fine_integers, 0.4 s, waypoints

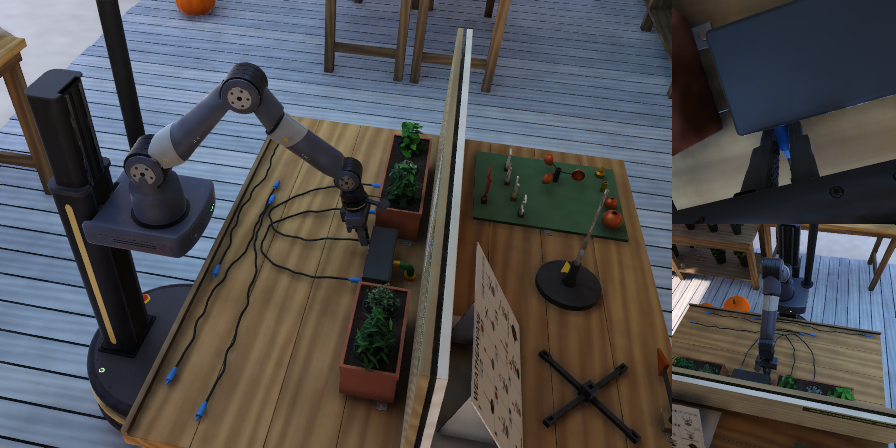R 642 38 43, 25 0 -97, 1 -100 0, 12. Base. Camera 781 -1210 1222, -13 73 -67, 98 20 3
64198,3835,4257,31146,192,3991,1229,0,0,0

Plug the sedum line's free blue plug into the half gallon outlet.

64063,3813,4260,31126,197,4013,2429,0,0,0
